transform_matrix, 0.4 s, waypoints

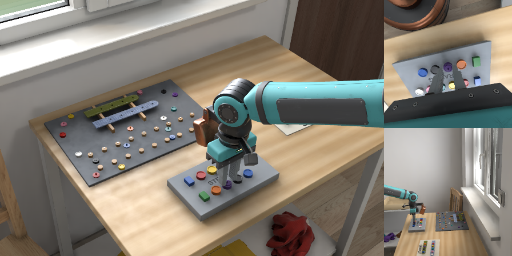R 497 38 53, 0 0 -100, 30 95 0, 22. Base. Camera 91 809 923, 43 -64 -64, -81 -59 4
matrix: -0.954 0.300 0.002 0.497 0.300 0.954 0.001 0.038 -0.002 0.002 -1.000 0.053; gripper: 0.022
base: 0.000 0.000 0.000

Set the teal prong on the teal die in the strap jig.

matrix: -0.954 0.301 -0.001 0.550 0.301 0.954 0.003 0.019 0.002 0.003 -1.000 0.091
